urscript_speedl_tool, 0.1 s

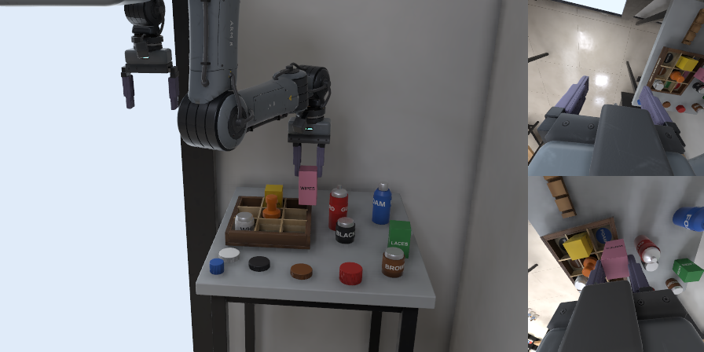R 104 419 1148, 0 100 0, 99 0 -15, 41. L -259 267 1186, 0 100 0, 99 0 -11, 94. Base. Camera 555, 0 35 94, 100 0 0

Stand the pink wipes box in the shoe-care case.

speedl(in_tool([-0.117, -0.076, 0.014, -0.02, -0.01, -0.18]), a=5) # right
rq_move(148) # right
speedl(in_tool([0.000, 0.000, 0.000, 0.00, 0.00, 0.00]), a=5) # left
rq_move(0) # left
set_base([0.000, 0.000, 0.00])
